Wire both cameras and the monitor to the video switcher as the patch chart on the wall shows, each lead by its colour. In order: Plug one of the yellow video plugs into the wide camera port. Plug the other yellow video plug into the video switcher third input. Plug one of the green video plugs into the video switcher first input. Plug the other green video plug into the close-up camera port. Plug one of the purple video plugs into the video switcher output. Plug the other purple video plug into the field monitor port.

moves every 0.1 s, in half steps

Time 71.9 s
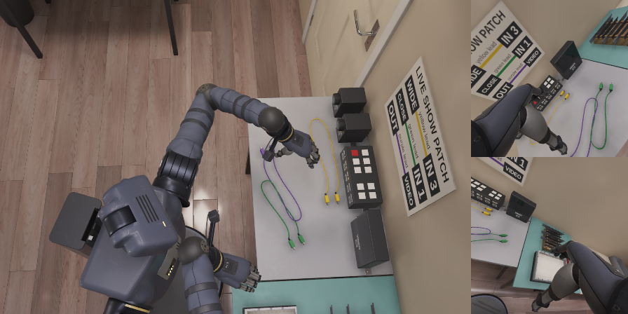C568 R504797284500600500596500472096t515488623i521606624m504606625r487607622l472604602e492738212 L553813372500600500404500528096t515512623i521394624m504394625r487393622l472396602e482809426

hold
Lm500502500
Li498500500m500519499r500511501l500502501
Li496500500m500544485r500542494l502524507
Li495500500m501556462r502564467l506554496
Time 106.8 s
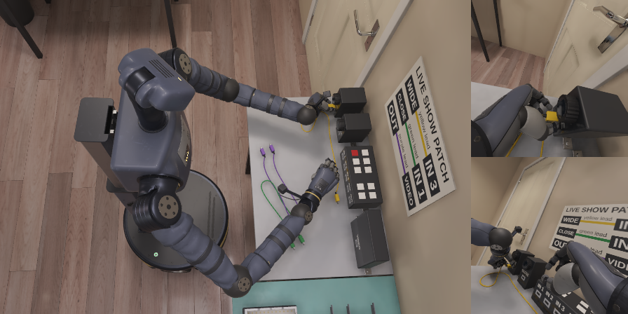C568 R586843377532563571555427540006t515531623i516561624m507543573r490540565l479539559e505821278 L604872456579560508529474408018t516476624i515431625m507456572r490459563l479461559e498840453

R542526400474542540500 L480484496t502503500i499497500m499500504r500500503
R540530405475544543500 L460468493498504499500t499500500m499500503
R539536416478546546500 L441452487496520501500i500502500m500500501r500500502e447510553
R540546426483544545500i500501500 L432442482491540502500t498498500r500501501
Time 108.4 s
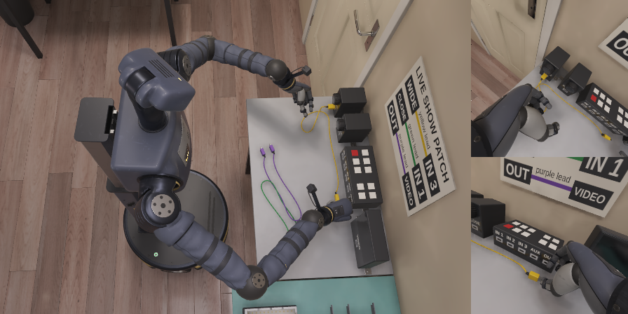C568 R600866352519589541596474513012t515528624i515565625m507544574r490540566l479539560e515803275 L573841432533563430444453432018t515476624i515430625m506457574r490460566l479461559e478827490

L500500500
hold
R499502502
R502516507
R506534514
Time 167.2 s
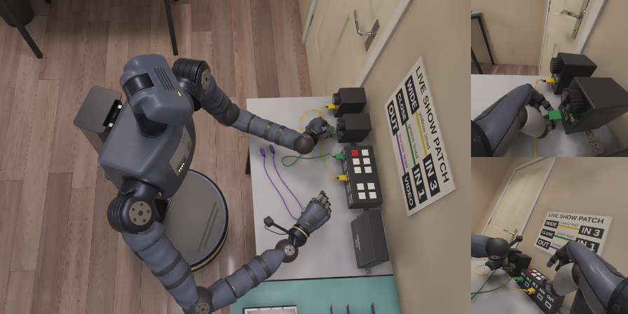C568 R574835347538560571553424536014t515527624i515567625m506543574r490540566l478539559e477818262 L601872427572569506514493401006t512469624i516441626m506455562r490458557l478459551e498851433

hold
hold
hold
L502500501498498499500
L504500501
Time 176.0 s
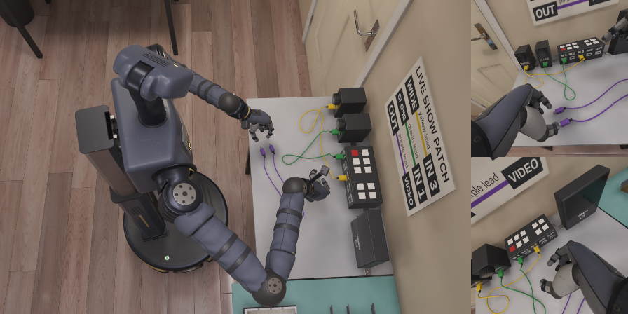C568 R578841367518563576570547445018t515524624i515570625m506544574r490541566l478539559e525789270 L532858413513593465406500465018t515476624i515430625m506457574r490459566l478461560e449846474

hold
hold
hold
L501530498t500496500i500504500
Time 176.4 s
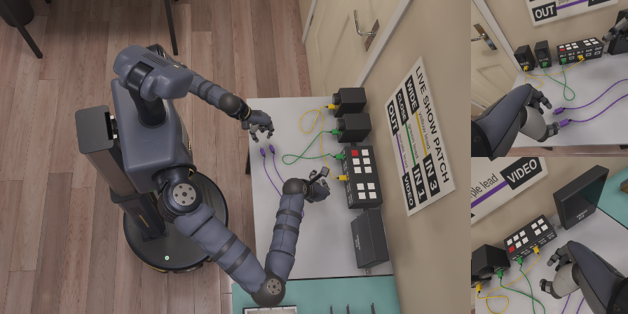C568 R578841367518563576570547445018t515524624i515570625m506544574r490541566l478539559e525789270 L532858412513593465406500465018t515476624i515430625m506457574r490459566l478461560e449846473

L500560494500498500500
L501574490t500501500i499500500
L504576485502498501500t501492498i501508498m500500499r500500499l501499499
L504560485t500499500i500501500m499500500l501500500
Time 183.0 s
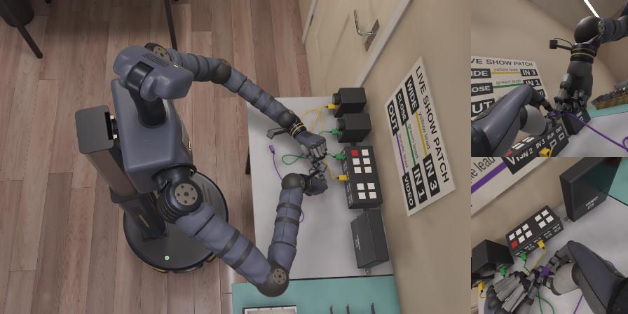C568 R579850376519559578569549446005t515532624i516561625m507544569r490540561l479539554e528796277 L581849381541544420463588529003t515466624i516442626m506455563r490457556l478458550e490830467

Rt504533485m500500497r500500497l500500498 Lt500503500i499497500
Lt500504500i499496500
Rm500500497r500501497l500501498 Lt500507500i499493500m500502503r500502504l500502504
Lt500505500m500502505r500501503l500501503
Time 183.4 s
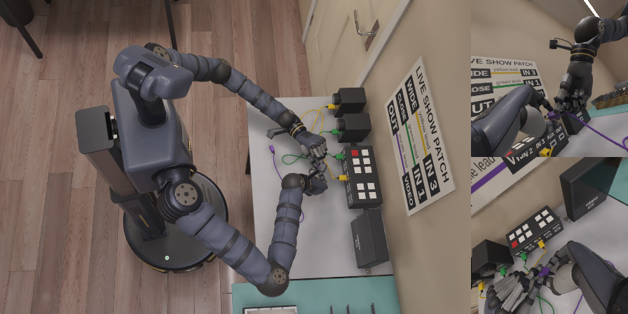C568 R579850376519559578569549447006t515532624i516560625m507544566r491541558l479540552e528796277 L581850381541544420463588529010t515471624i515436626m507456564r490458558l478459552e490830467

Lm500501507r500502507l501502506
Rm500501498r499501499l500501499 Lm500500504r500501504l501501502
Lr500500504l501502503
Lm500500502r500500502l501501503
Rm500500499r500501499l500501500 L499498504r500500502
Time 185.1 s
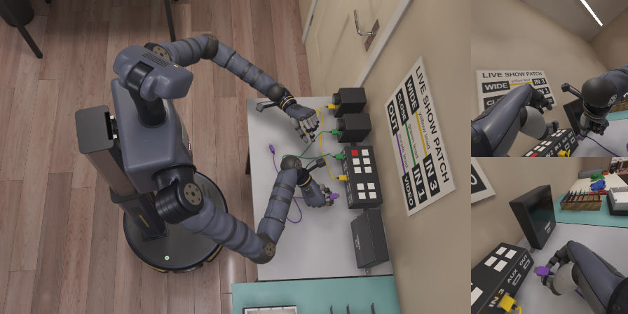C568 R595869357570571513513505401006t515532624i516560625m507545563r490542556l478542551e524829305 L571835401541544420463588529013t515473624i515433626m506456574r490460566l479461559e479822488

R545528494488518499500e494524565
R530516498e491516537
R515506500e495510517
R504502499500500500500
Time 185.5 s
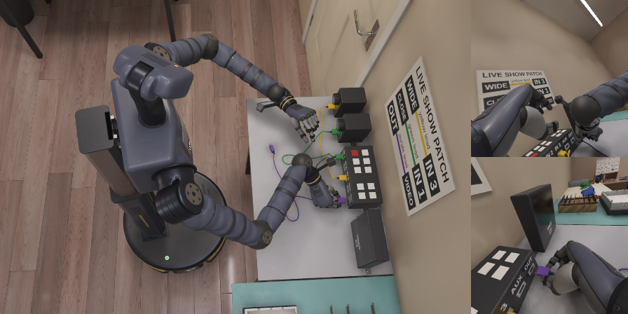C568 R602873356571571503505500400006t515532624i516560625m507545563r490542556l478542551e522833315 L571835401541544420463588529013t515473624i515433626m506456574r490460566l479461559e479822488

hold
hold
R504498501499502502500
R508496502499504502500e499504516
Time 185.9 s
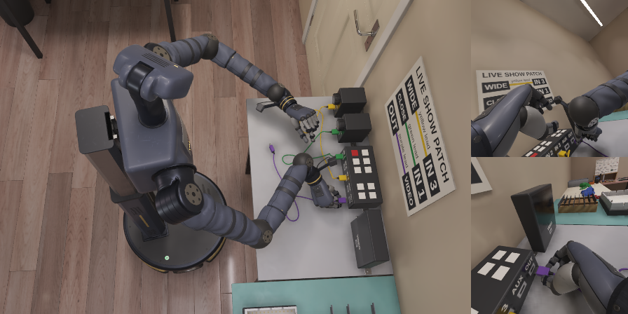C568 R603873356570571502504500400006t515532624i516560625m507545563r490542556l478542551e523833315 L571835401541544420463588529013t515473624i515433626m506456574r490460566l479461559e479822488

Re494508515
R502500501
Re492508506
hold
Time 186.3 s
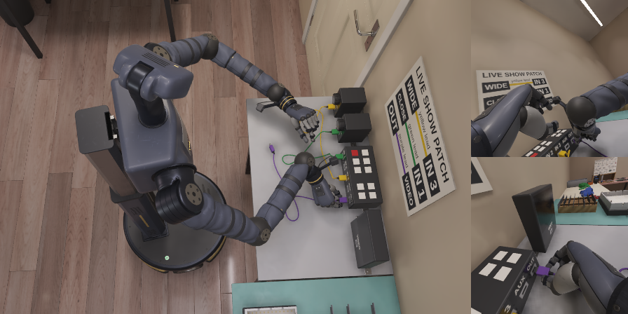C568 R603873356570571502503500400006t515532624i516560625m507545563r490542556l478542551e521834318 L571835401541544420463588529013t515473624i515433626m506456574r490460566l479461559e479822488

hold
hold
hold
R502498501499500502500e494506507
R504498499e493508510
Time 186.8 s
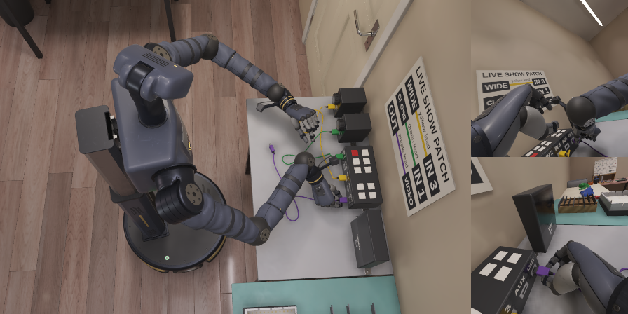C568 R604873356570572502503499400006t515532624i516560625m507545563r490542556l478542551e521835319 L571835401541544420463588529013t515473624i515433626m506456574r490460566l479461559e479822488

R504500499e493506508
R506500502e495506509
R510500503504502499500
R512498501508504500500
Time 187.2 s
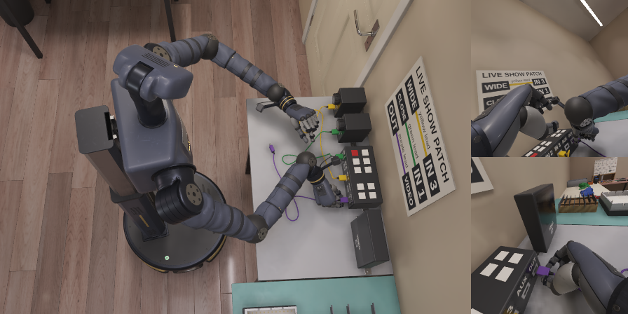C568 R605873356569572502502501400006t515532624i515561625m507545563r490542556l478542551e520836320 L571835401541544420463588529013t515473624i515433626m506456574r490460566l479461559e479822488

R510498501506504500500
hold
R508500502
hold
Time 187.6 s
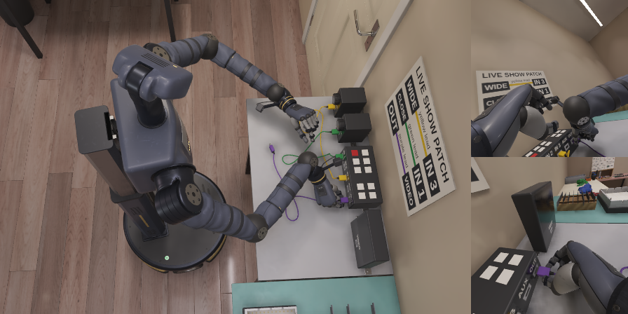C568 R605873356569572502500503400006t513533624i515561625m507545563r490542556l478542551e520836321 L570835401541544420463588529013t515473624i515433626m506456574r490460566l479461559e479822488

R508500502502500499500
R513500504507502498500t508533485r500501500
R519500506511504497500
R521500506511504499500
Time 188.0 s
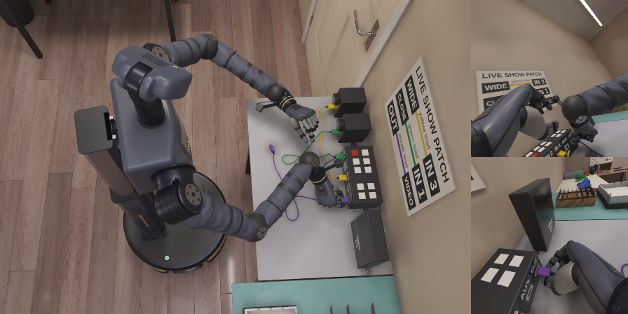C568 R606872356570571505498509400006t513533624i515561625m507545563r490543556l478542551e520836321 L570835401541544420463588529013t515473624i515433626m506456574r490460566l479461559e479822488

R521502508509504498500
R516502509506502500500
R516502511504500499500
R515500513504500499500
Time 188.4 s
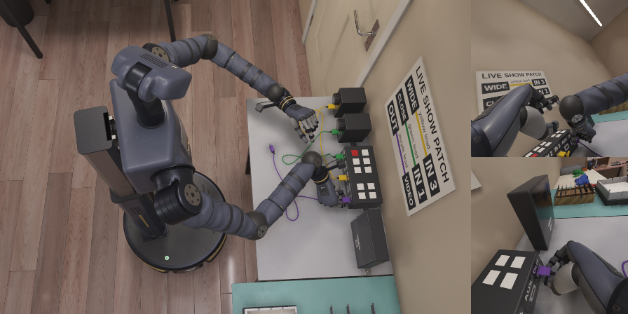C568 R607873356570572505495512401005t512534623i515562625m507545563r490543556l478542551e520836323 L570835401541544420463588529013t515473624i515433626m506456574r490460566l479461559e479822488

R517498513t507532486
R518498511
R517498507
R514500508503498497500
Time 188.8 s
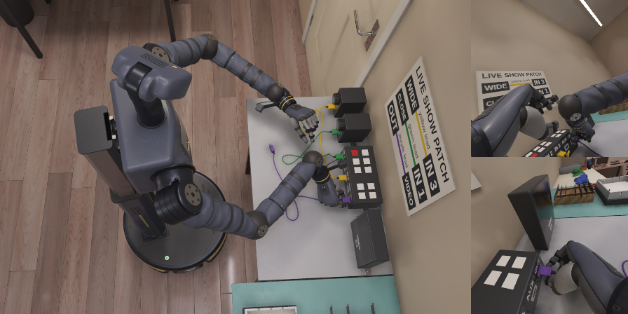C568 R607872357570572505494512401004t510535623i515563626m507545563r490543556l478542551e521836323 L570835401541544420463588529013t515473624i515433626m506456574r490460566l479461559e479822488

R514502510
R514502510502498499500
hold
hold
R513504506501496496500
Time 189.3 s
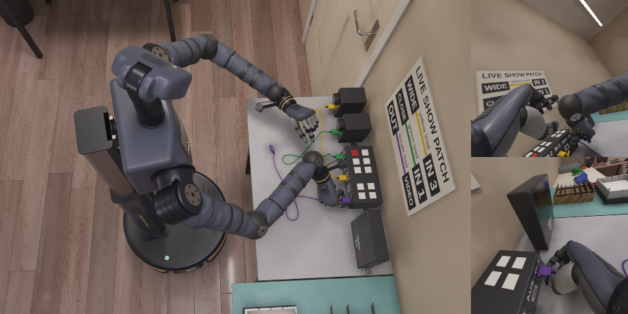C568 R607872357570571505494513401004t510536623i515563626m507545563r490543556l478542551e520836323 L570835401541544420463588529013t515473624i515433626m506456574r490460566l479461559e479822488

R513506504502496494500
R514506508
R515504513502498499500
R517502513504498499500
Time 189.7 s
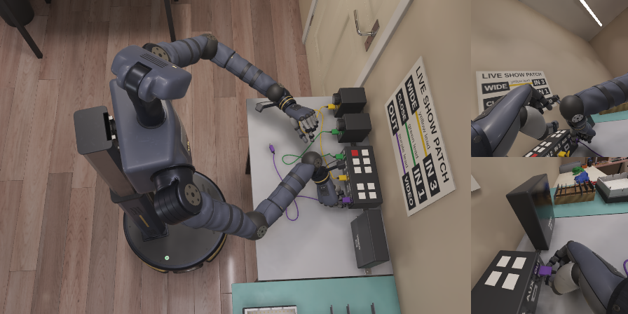C568 R608872357571570506495514401004t510536623i515564626m507545563r490543556l478542551e520836323 L570835401541544420463588529013t515473624i515433626m506456574r490460566l479461559e479822488

R519500514
R518500511
R517500507502498499500
R516502509
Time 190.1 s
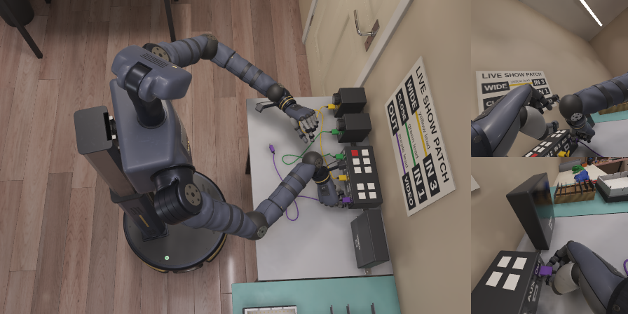C568 R608872357571570507494515401003t508536622i515564626m507545563r490543556l478542551e520836323 L570835401541544420463588529013t515473624i515433626m506456574r490460566l479461559e479822488

R516504511
hold
hold
R505504504485490500500
R494504498471482500500
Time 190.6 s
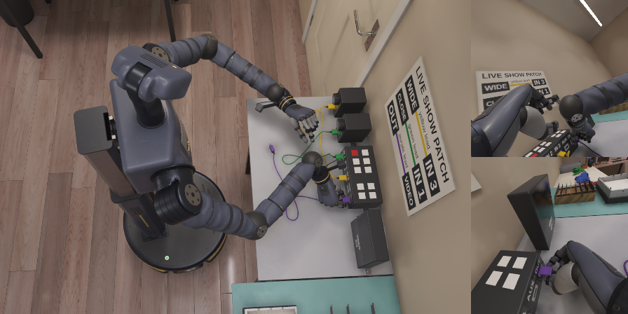C568 R607872357571571505497510401004t510536623i515564626m507545563r490543556l478542551e520836323 L570835401541544420463588529013t515473624i515433626m506456574r490460566l479461559e479822488

R495502496477486502500
R497502497t506530485
hold
R497500497498500499500 L501500498
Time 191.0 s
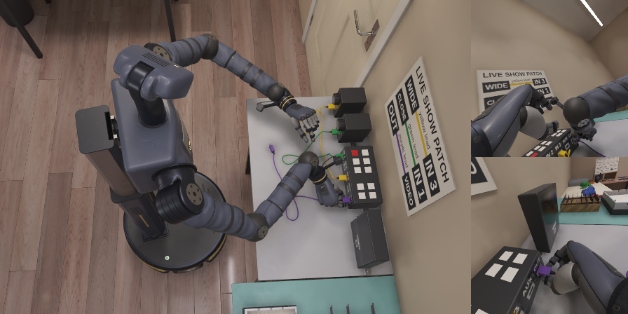C568 R607873356570571502503500400005t513534623i515563626m507545563r490543556l478542551e520836322 L571835401541544420463588529013t515473624i515433626m506456574r490460566l479461559e479822489

L501500498
hold
R496500499t504531486
hold
Rt502524491i505473489 L495502503t500499500i500501500
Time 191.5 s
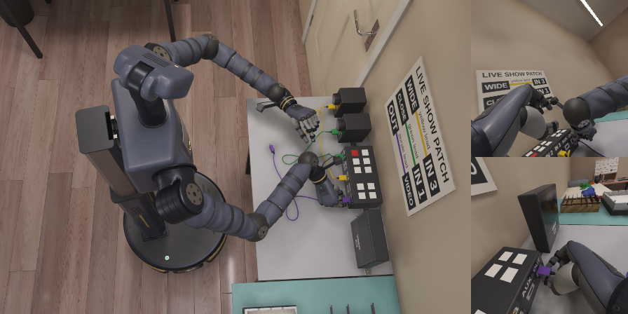C568 R607873356570571502503500400005t512534623i515562626m507545563r490543556l478542551e520836321 L571835401541544420463588529013t515473624i515433626m506456574r490460566l479461559e479822488

Rt501509497i502491497 L478514512503494505500
Rt500499500i500501500 L460526522509484513500
Rt501498500i500502500 L448530529516472525500
Rt500497500i499503500 L441528531519462535500
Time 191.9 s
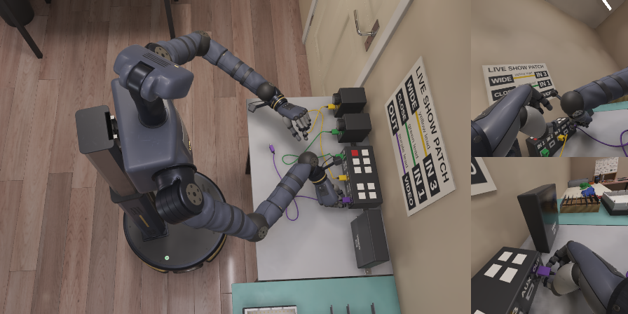C568 R607873356570571502503500400009t513531624i515564626m507545563r490543556l478542551e520836321 L564840406545553429450581529012t515472624i515434626m506456574r490460566l479461559e468823494

Rt500497500i500504500 L444524527520458539500
R496496499t501493500i500507500m500499505r500498503l500499501 L451522525518456545500e443512508
R482482499i500505499m500499504r500499503l501498505 L457520525514456546500e465512500
R465464498504496501500m500500506r500498507l500499504 L462520522510456545500e481516492
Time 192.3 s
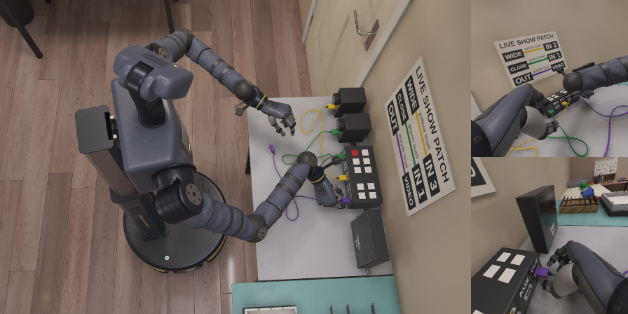C568 R605871356570571502503499400017t514525624i515570626m507544566r490542558l478541553e519837320 L552846412543576452419557517012t515472624i515434626m506456574r490460566l479461559e455826497

R457452490516480503500t501498501m499500506l500499503e466518438 L465524521506456545500
R455450483528464504500m499500506r500500504l500500502 L467526520502456549500
R462456479536456506500i500499500m500500502r500500502 L471532514499456548500
R475464480537454509500m500500502r500500502l500500502 L476540512495458546500
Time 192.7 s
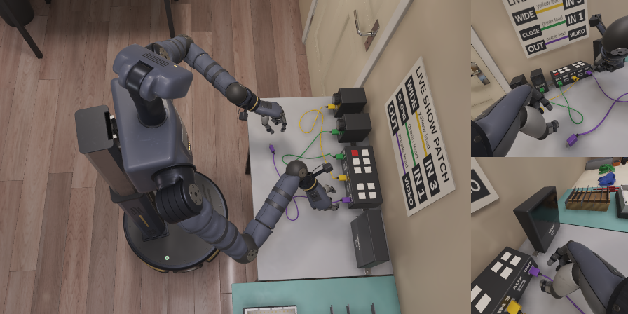C568 R595861354564571531526518405020t514523625i515571625m506544572r490541564l478540556e510839302 L544852417528590465404525487012t515472624i515434626m506456574r490460566l479461559e455831492

R482470484536452513500m500500502e471472400 L482552505493462540500
R484470485535452516500l500500502e477462406 L488556499493470531500
R484470483534452520500r500499501e485456416 L495548494497484518500
R484470483531454522500e492452429 L500532492498494506500
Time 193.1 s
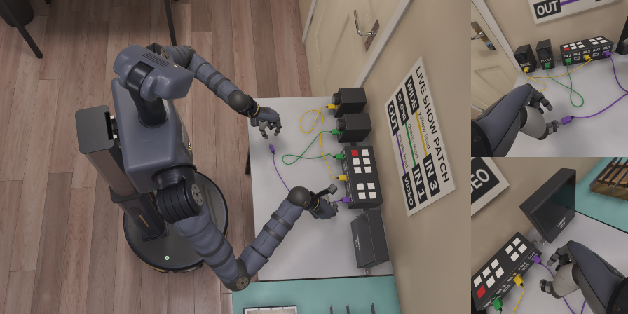C568 R590854352537563568552546428019t514523625i515570625m506544574r490541565l478540558e505832281 L540864418514593465406501465012t515472624i515434626m506456574r490460566l479461559e457837485

R484468485525460522500 L502516494499498502500
R481468486519466520500l501499501
R482472489513476512500
R486478492507488506500
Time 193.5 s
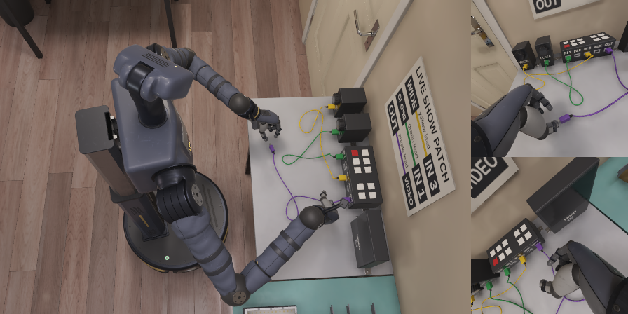C568 R585847349510555583561563451019t514523625i515570625m506544574r490540566l479539559e504824271 L541866417513593465407500465012t515472624i515434626m506456574r490460566l479461559e457838484

R491488495503496503500
hold
hold
hold
hold
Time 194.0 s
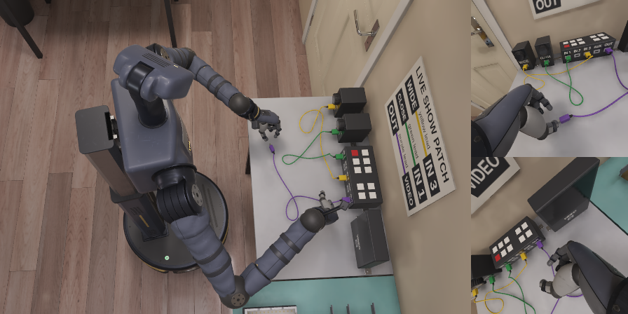C568 R584845349508554584561564453019t514523625i515570625m506544574r490540566l479539560e504823270 L541866417513593465406500465012t515472624i515434626m506456574r490460566l479461559e457838484

L502518492
L504536487500498500500
L505546483
L507548483e499512481
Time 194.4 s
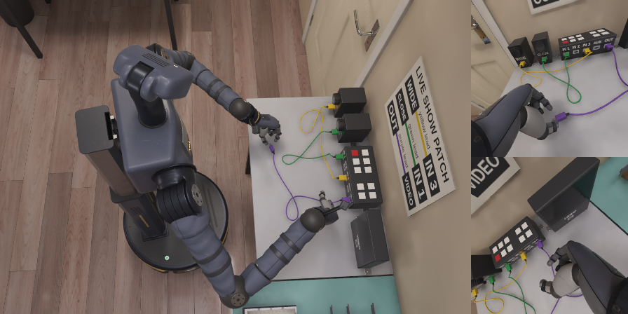C568 R584845349508554584561564453019t514523625i515570625m506544574r490540566l479539560e504823270 L541872414513593465407500464012t515472624i515434626m506456574r490460566l479461559e456840481

L506536487
L502522492
L501510496
L501504498
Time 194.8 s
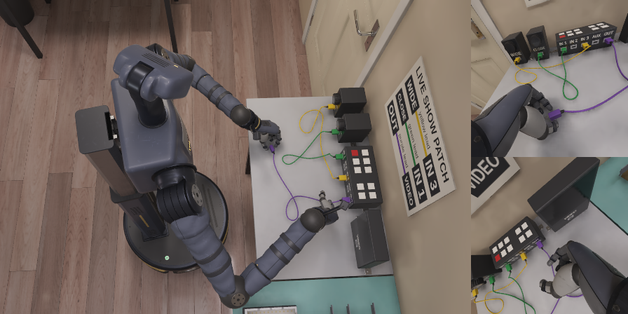C568 R584845349508554584561564453019t514523625i515570625m506544574r490540566l479539560e504823270 L542878412514593465407500464012t515472624i515434626m506456574r490460566l479461559e456842479

hold
hold
hold
L498500499t500496500i500506500
R500498500
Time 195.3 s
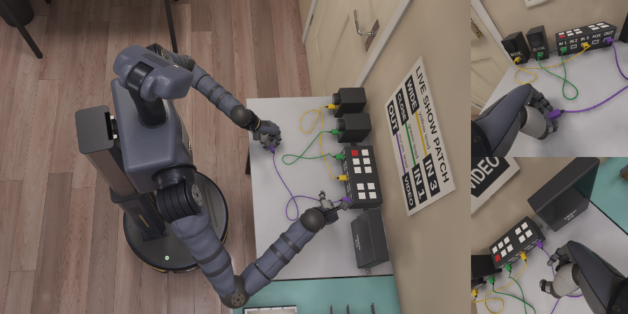C568 R584845349508554584561564453019t514523625i515570625m506544574r490540566l479539560e504823270 L542878412514593465407500464009t515471624i515436626m506456574r490460566l479461559e456842478

Lt500496500i500507499
Lt500496500i501507500
R500500500 Lt500496500i501506500
Lt500496500i500505500
